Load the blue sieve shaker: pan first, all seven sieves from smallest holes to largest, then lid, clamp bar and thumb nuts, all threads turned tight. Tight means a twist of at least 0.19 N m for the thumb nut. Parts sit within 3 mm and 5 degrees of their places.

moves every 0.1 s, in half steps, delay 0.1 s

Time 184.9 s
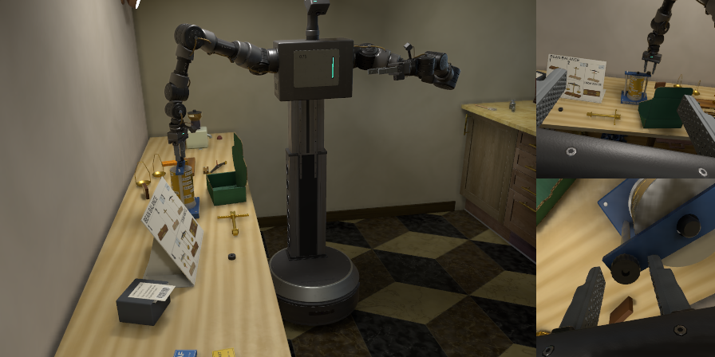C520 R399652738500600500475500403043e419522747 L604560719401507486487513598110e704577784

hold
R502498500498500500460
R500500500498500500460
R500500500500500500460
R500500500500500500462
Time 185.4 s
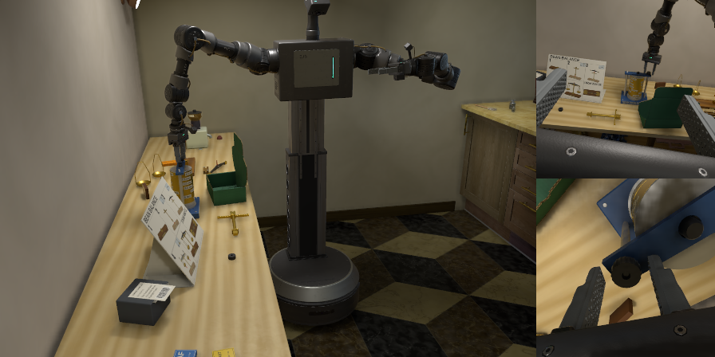C520 R399652738500600499475499403038e418523748 L605560719401507486487513598110e704577784

hold
hold
hold
hold
R500500500500544500500
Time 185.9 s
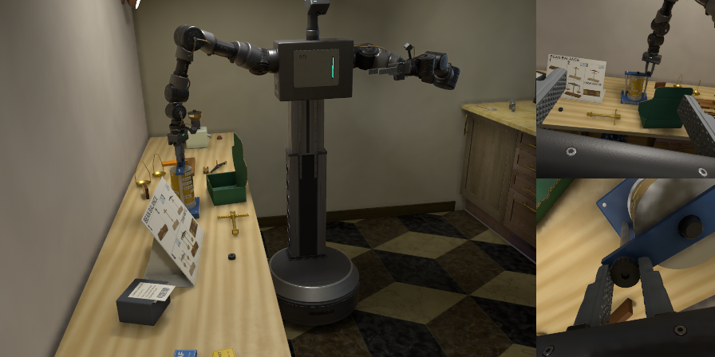C520 R399652738500600499475499403026e418523748 L605560719401507486487513598110e704577784

R500500500502588500500
R500500500500610500500e480500526
R500500500500610500500
R500500500500610500500
R500500500500610500500
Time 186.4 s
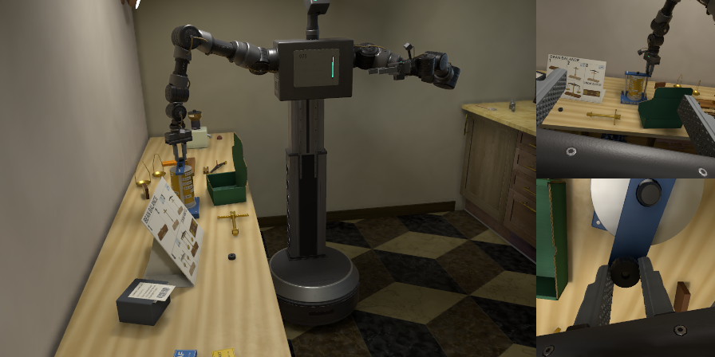C520 R399653738500600499414500449026e414523753 L605560719401507486487513598110e704577784

R500500500500610498500
R500500500500612498500e480508532
R500500500500612498500
R498500500500612498500
R498500500500610498500e482512530
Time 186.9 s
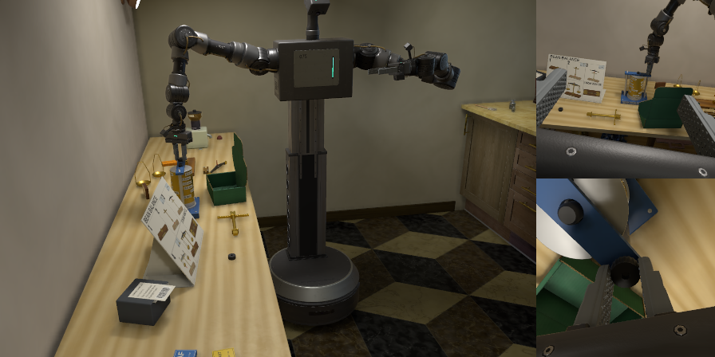C520 R399653738500600500410500543026e409525761 L605560719401507486487513598110e704577784

R498498500498612498500
R498498500498612500500
R498498500498610500500e484514526
R498498500498610500500
R498498500498610500500
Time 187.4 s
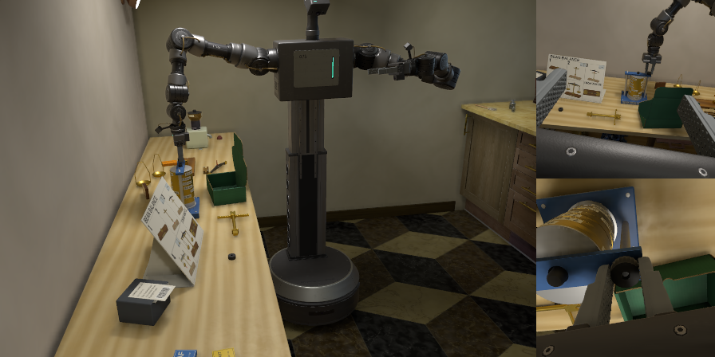C520 R399653738500600500486500599026e404528769 L604560719401507486487513598110e704577784

R498498500498612500500
R498498500498612500500
R498498502498610500500e489514523
R498498502498612500500
R498498502498612500500
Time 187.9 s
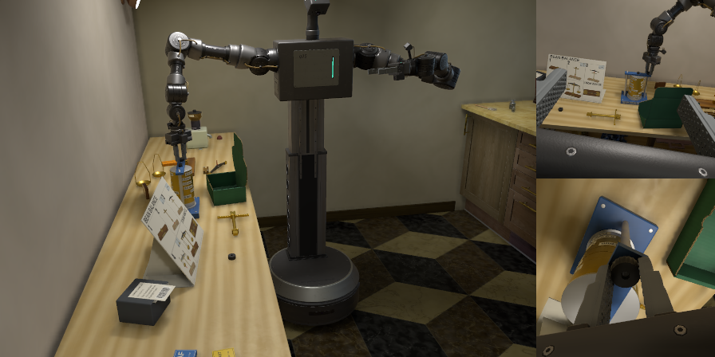C520 R399653737500600500575500566026e400533776 L604560719401507486487513598110e704577784

R498498502498612500500
R498498502500610500500e494512515
R498498502500612500500
R498498502500612502500
R498498502500604500500
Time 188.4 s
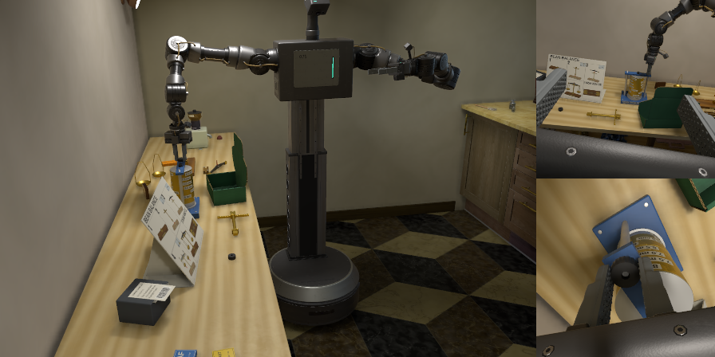C520 R399653737501600500596499474026e398538780 L605560719401507486487513598110e704577784

R498498502500568500500
R498498502500526502500
hold
R498498502500500500500
hold
hold
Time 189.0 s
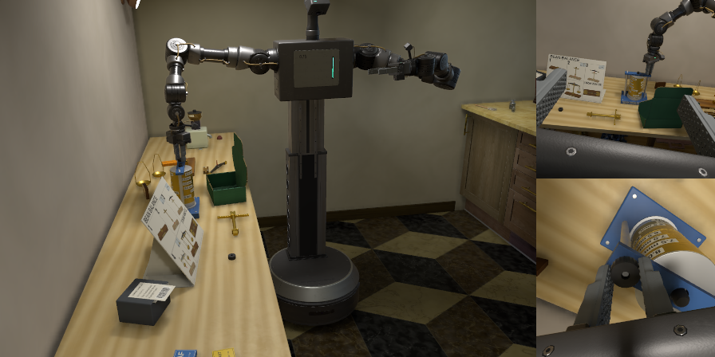C520 R399653737501600500578499438026e397540782 L605560719401507486487513598110e704577784

R498498502500498502513
hold
hold
hold
R502500500500494500500
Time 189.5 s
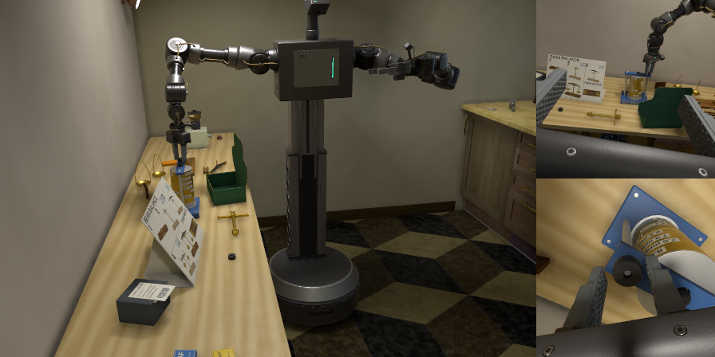C520 R399653738500600500578500438039e397539782 L604560719401507486487513598110e704577784

R502500500500458500500
R500500500500418500500e506484487
R500498500500394500500
R500498500500390500500
R502498498500390500500
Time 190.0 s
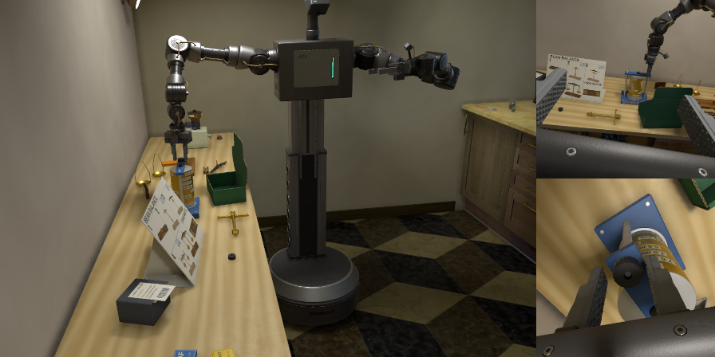C520 R399652738500600500600500491039e398537780 L604560719401507486487513598110e704577784

R500500500500392500500
R500500500500392500500e509484481
R500500502500390500500
R500498500500390502500
R502500500500392502500e514480474
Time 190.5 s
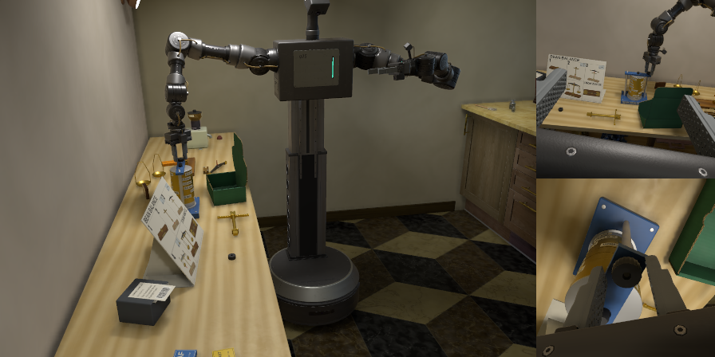C520 R399652738500600500564500577039e400533776 L604560719401507486487513598110e704577784

R502500500500390500500
R500500500500390500500
R498498500500390500500
R500498500500392500500e518482468
R500498500500392500500
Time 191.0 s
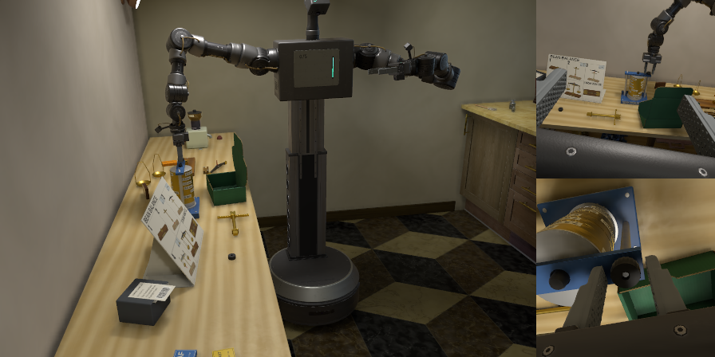C520 R399652738500600500473500596039e404529770 L605560719401507486487513598110e704577784

R502500502500392500500
R500500500500390500500
R500500500498390502500e520486468
R500500500498392500500
R500498500500392500500
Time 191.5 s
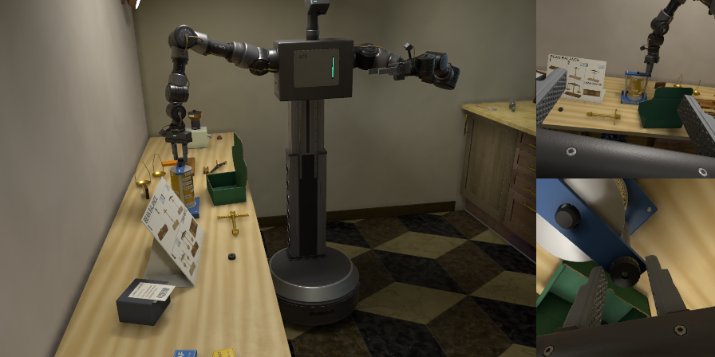C520 R399652738500600499405500532039e408525762 L605560719401507486487513598110e704577784

R500498500500390500500
R500500500500392500500
R500500500500390500500e523494467
R500500500500392500500
R500498500500392500500
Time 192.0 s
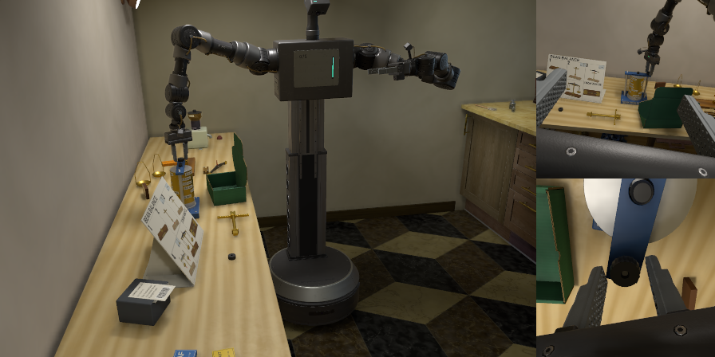C520 R399652738500600500420500440039e414523754 L605560719401507486487513598110e704577784

R500498500500392500500e525498467
R500500500500392500500
R502500500500398500500
R500500500498434500500
R500500500498474500500
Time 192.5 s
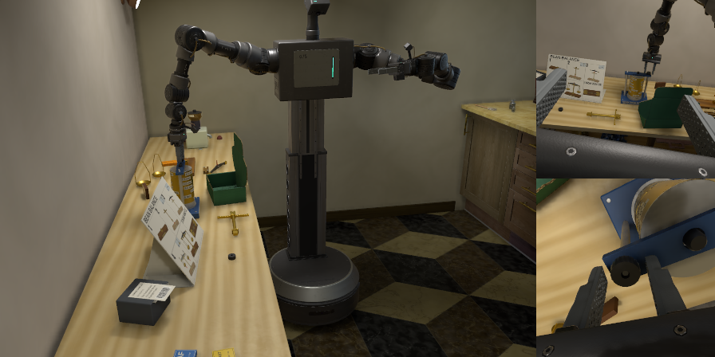C520 R399652737500600500500500400039e419523746 L605560719401507486487513598110e704577784

R500500502500496500500
R500500502500500500461
hold
hold
hold
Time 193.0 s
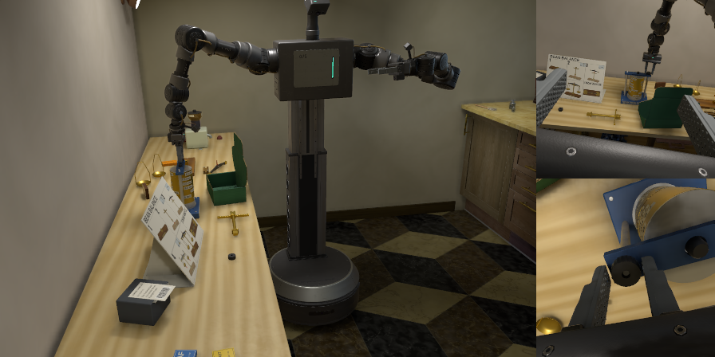C520 R399652738500600499505499400027e420523746 L605560719401507486487513598110e704577784

hold
hold
R500500500500508500500
R500500500500546500500
R500500500500588500500e485498520
R500500500500610500500
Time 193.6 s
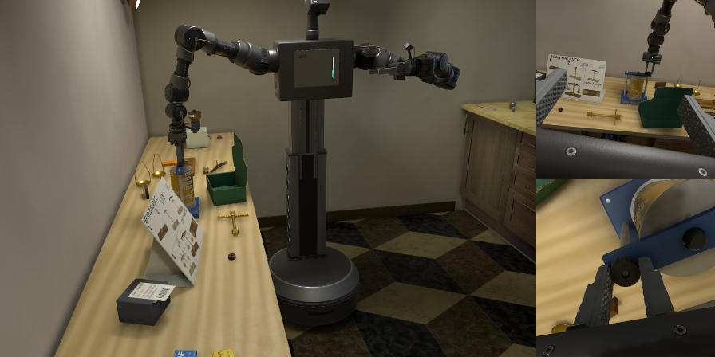C520 R399652738500600499484499401027e419523747 L605560719401507486487513598110e704577784

R500500500500614500500
R500500500500616498500
R500500500500616498500e477502533
R500500500500616498500
R500500500500616498500
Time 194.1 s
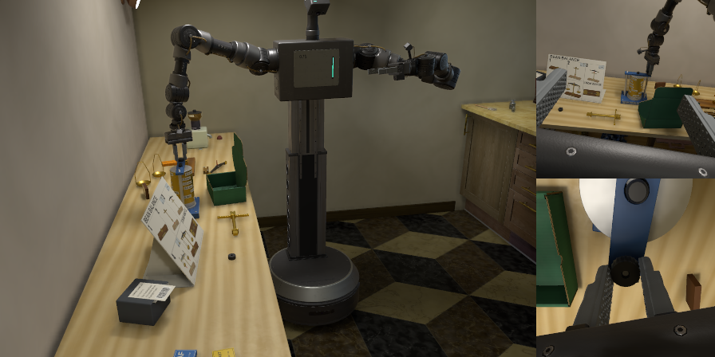C520 R399652738500600500407500462027e413523755 L605560719401507486487513598110e704577784

R500500500500616498500
R500500500500616498500e480508530
R500500500498616498500
R498500500498616498500
R498500500498616498500
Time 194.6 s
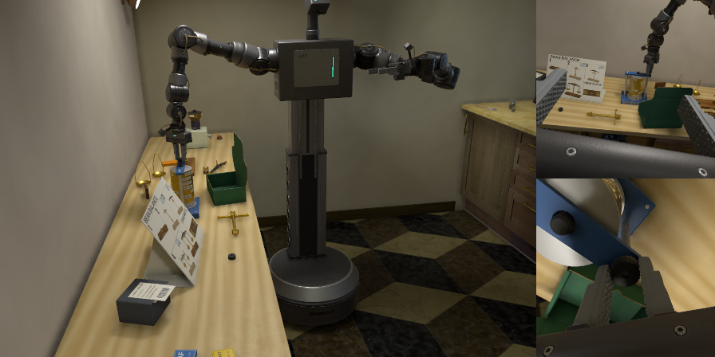C520 R399652738500600500420500560027e408525763 L605560719401507486487513598110e704577784

R498500500498616500500e482516532
R498500500498616500500
R498500500498616500500
R498500500498616500500e484518530
R498500500498614500500
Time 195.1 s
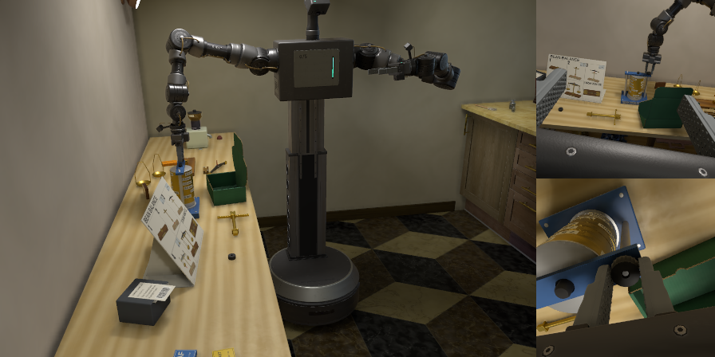C520 R399652738500600500510500599027e403529771 L605560719401507486487513598110e704577784

R498500500498616500500
R498500500498616500500e489516523
R498500502498614500500
R498500502498614500500
R498500502500616500500
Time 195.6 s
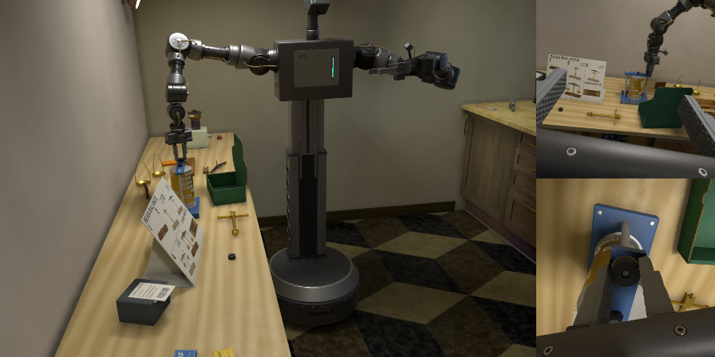C520 R399652737500600500590500543027e400534777 L605560719401507486487513598110e704577784

R498500502500616500500
R498500502500618500500e494514513
R498500502500616500500
R498500502500616500500
R498500502500608500500
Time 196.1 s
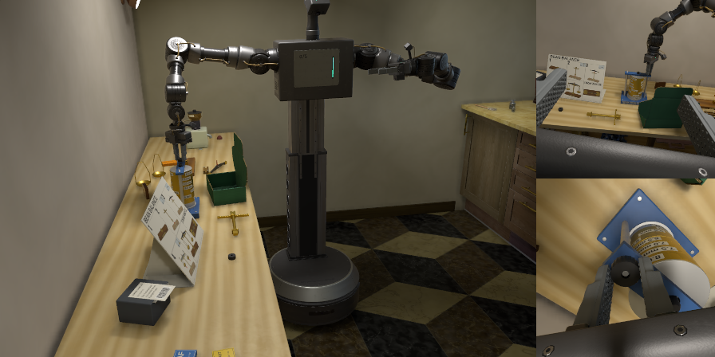C520 R399653737500600500583500445027e398539782 L605560719401507486487513598110e704577784

R498500502500572500500
hold
hold
R498500502500500500500
hold
hold
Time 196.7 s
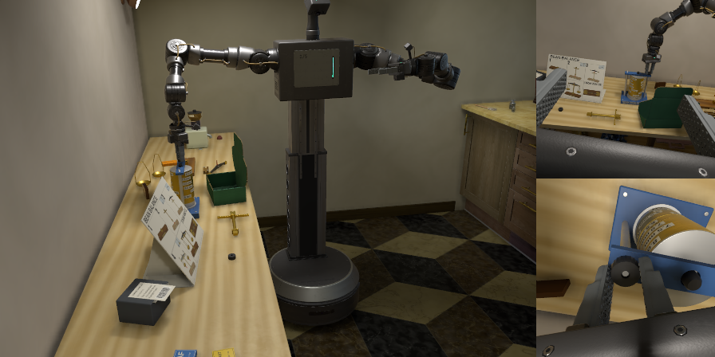C520 R399653737500600500553500415027e397541783 L605560719401507486487513598110e704577784

R498500502500498500513
hold
hold
hold
R502498500500492500500
R502498500500454500500
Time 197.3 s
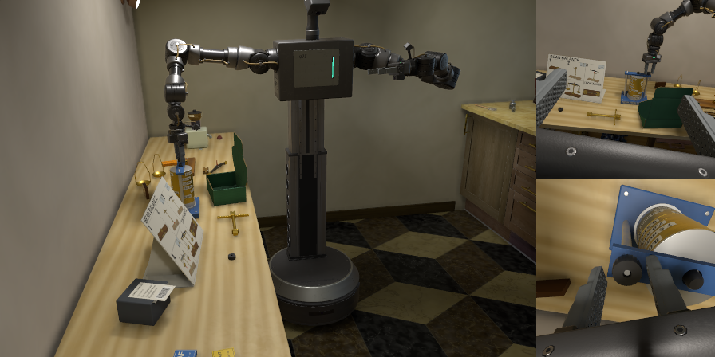C520 R399653738500600500554500416040e397541783 L604560719401507486487513598110e704577784

R502500500500412500500e506486487
R500500500500390500500
R500500500500386500500
R500498498500384500500
R500500500500384500500
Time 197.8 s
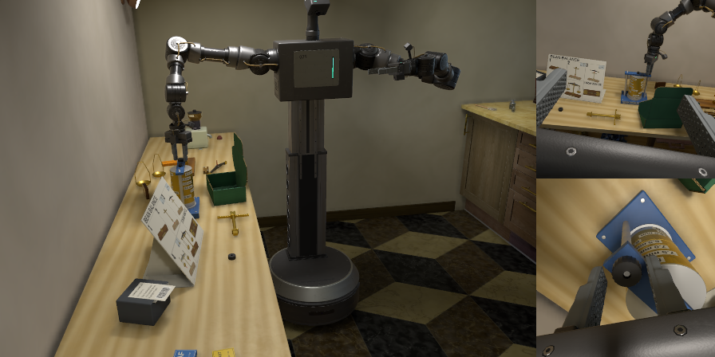C520 R399652738500600500596500472040e398538781 L605560719401507486487513598110e704578784

R500500500500384502500e509480481
R500500500498384502500
R500498500500384500500
R502500500500384500500
R500500500500384500500e514478474
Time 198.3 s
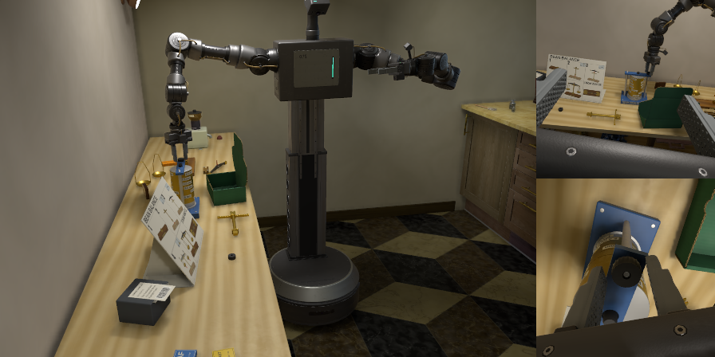C520 R399653738500600500574500568040e400533777 L605560719401507486487513598110e704577784

R500500500500384500500
R500498500500384500500
R502500500500386500500
R502500500500384500500e518480468
R500500500500384500500
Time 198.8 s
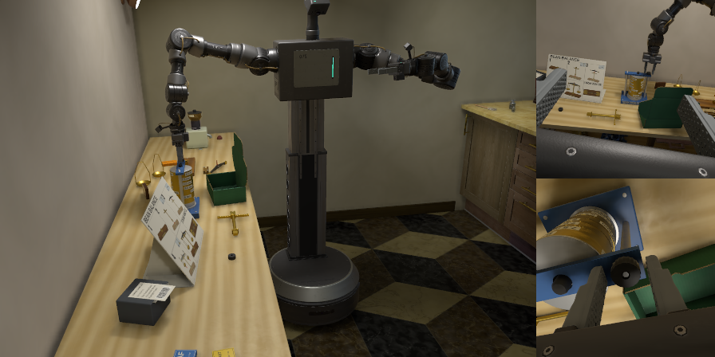C520 R399653738500600500481500598040e403529770 L605560719401507486487513598110e704577784

R500500500500384500500
R500500500498384500500
R500498500498384500500e520484468
R500498502500384500500
R500500500500384502500
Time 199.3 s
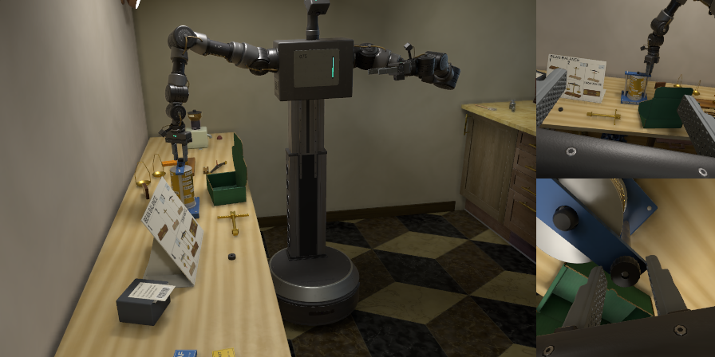C520 R399653738500600500406501535040e408525762 L605560719401507486487513598110e704577784

R500500500500386500500
R500500500500384500500e525494465
R498498500500384500500
R500500500500384500500
R500500500500384500500
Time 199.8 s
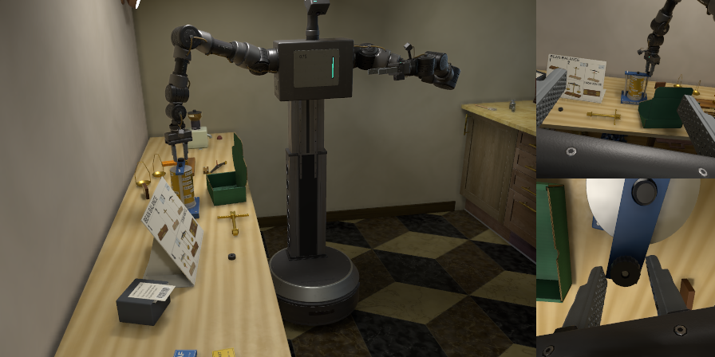C520 R399653738500600500422500437040e414523753 L605560719401507486487513598110e704577784

R500500502500384500500e525502465
R500500500500390500500
R502500500500430500500
R502500500498472500500
hold
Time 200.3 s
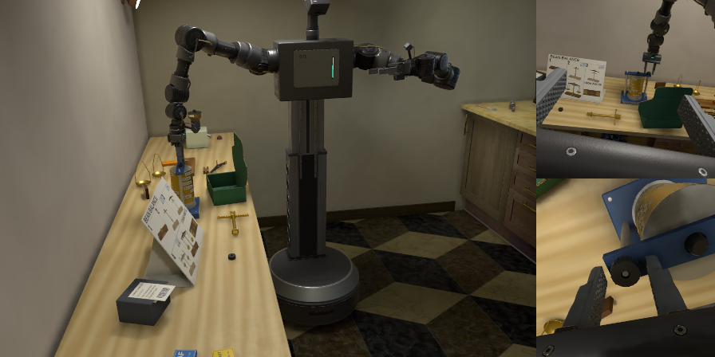C520 R399653738500600500502500400040e420523746 L605560719401507486487513598110e704577784

R498500502500500500460
hold
hold
hold
hold
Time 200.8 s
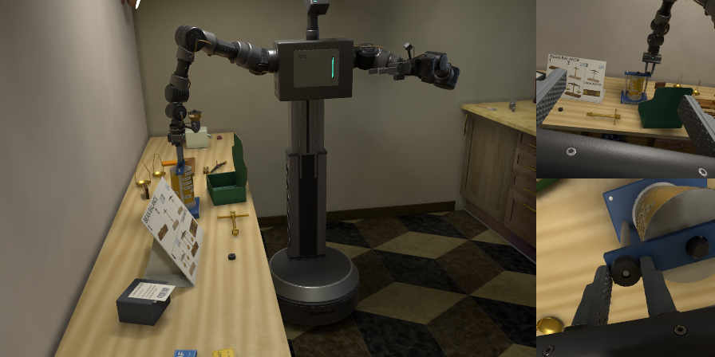C520 R399653738500600499504500400027e420523746 L604560719401507486487513598110e704577784

hold
R502498500500508500500
R502500500500546500500
R500500500500588500500e483498522
R500500500500610498500
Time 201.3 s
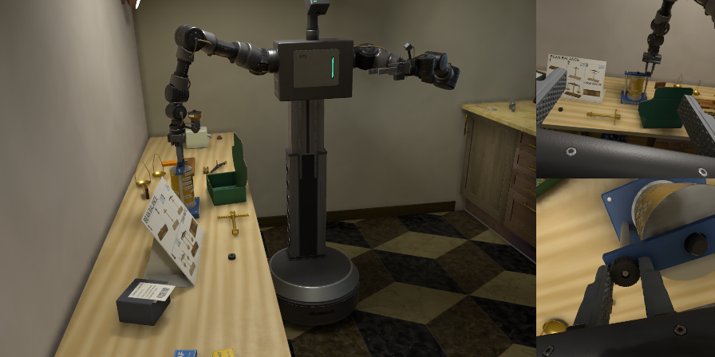C520 R399653738500600499492499400027e419523747 L604560719401507486487513598110e704577784

R500500500500614498500
R500500500500616498500e478502531
R500500500500618498500
R500500500500616498500
R500500500500616498500
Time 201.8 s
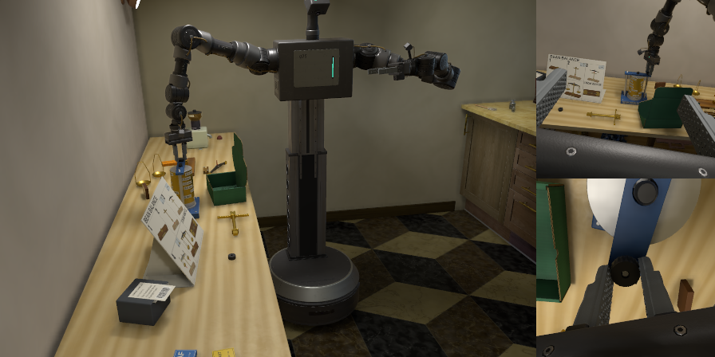C520 R399653738500600500411500453027e413523755 L605560719401507486487513598110e704577784

R500500500500616498500
R500500500500616498500e480510532
R498500500498616498500
R498500500498616498500
R498500500498616500500e482514532
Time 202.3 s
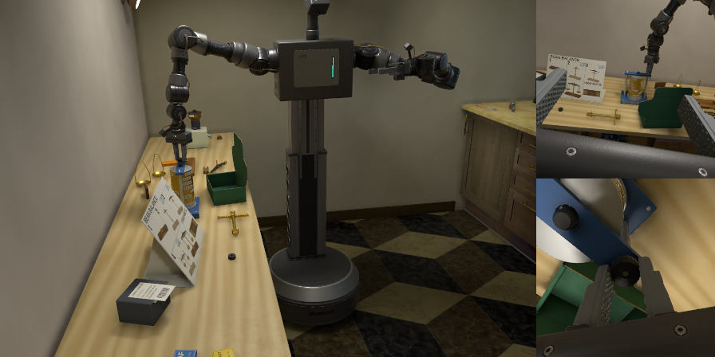C520 R399653738500600500415500552027e407525763 L605560719401507486487513598110e704577784

R498500500498616500500
R498500500498616500500
R498500500498616500500
R498500500498616500500e484518528
R498500500498616500500
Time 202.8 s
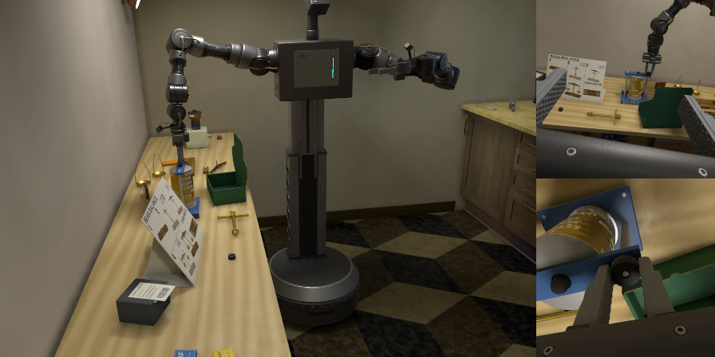C520 R399653738500600501500499600027e403530771 L605560719401507486487513598110e704577784

R498500502498616500500
R498500502498616500500
R498500502498614500500e491514521
R498500502498616500500
R498500502500616500500
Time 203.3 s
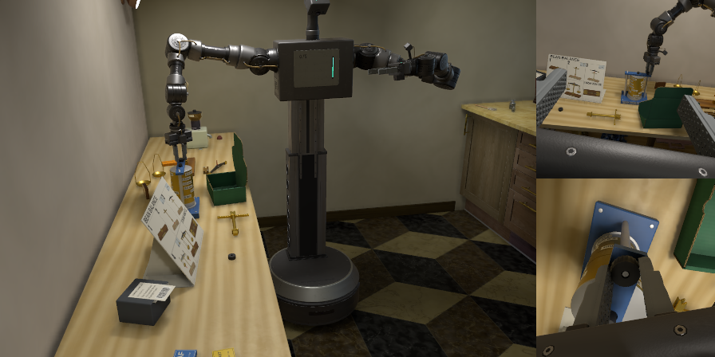C520 R399653737501600500586499552027e399535778 L605560719401507486487513598110e704577784

R498500502500616500500
R498500502500618500500
R498500502500616500500e497508508
R498500502500616500500
R498500502500610500500
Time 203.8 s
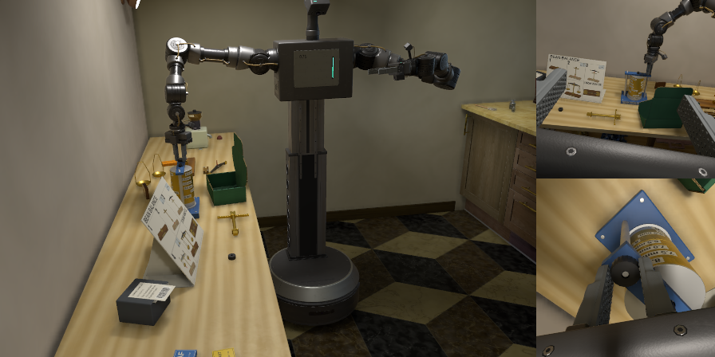C520 R399653737500600500588500453027e398539782 L605560719401507486487513598110e704577784

R498500502500570500500
hold
hold
hold
R500500502500500500513
hold
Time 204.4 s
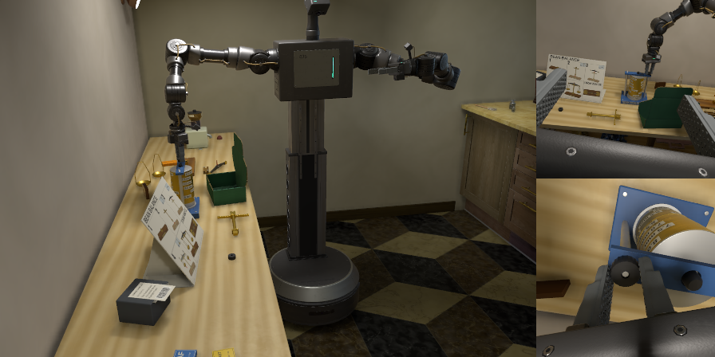C520 R399653737500600500553500415027e397541783 L605560719401507486487513598110e704577784

hold
hold
R500498500
hold
R500500500500476500500
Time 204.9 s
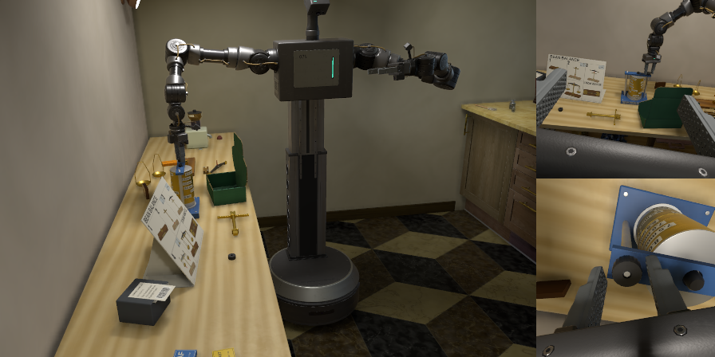C520 R399653738500600500553500415040e397541783 L604560719401507486487513598110e704577784

R500500500500434500500
R500500500500402500500
R500498500500390500500
R502500500500388500500
R502500500500390502500e506484485
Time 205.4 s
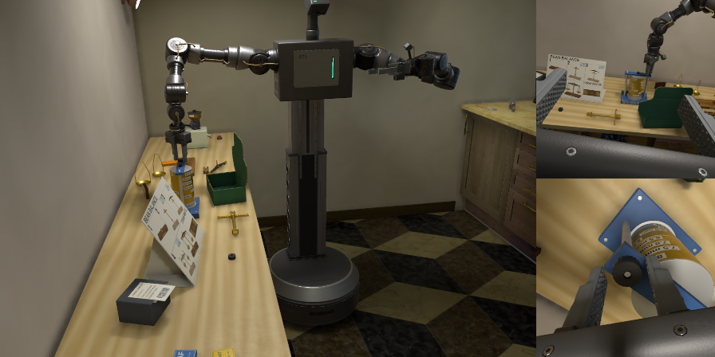C520 R399653738500600500591500459040e398539782 L604560719401507486487513598110e704577784

R500500500500390502500
R500498500500388500500
R500500500500388500500e511478477
R500498500500388500500
R500498500500388500500
